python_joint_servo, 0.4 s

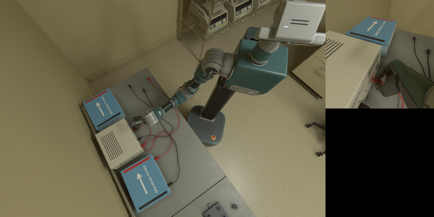R joints 0 14 32 102 -16 -87 107, 397 -525 48, 52 -13 -84, -57 -78 -24, 0, tips 13 36 123, 16 59 125, 7 45 63, -10 43 56, -22 42 51. Torso joints 769. Base. Camera 584 -217 1077, -35 -16 -92, -32 95 -5
arm.servo_j([-0.002, 0.248, 0.552, 1.787, -0.272, -1.524, 1.869])
arm.gripper.move(0.000)
arm.move_thumb(0.013, 0.036, 0.123)
arm.move_index(0.016, 0.059, 0.125)
arm.move_middle(0.007, 0.045, 0.063)
arm.move_ring(-0.010, 0.043, 0.056)
arm.move_little(-0.022, 0.042, 0.051)
torso.move(0.769)
base.move(0.000, 0.000, 0.000)

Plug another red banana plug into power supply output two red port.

arm.servo_j([0.017, 0.252, 0.532, 1.759, -0.318, -1.513, 1.875])
arm.move_thumb(0.020, 0.060, 0.113)
arm.move_index(0.021, 0.033, 0.113)
arm.move_middle(0.007, 0.045, 0.064)
arm.move_little(-0.021, 0.042, 0.051)
base.move(0.000, 0.000, 0.001)
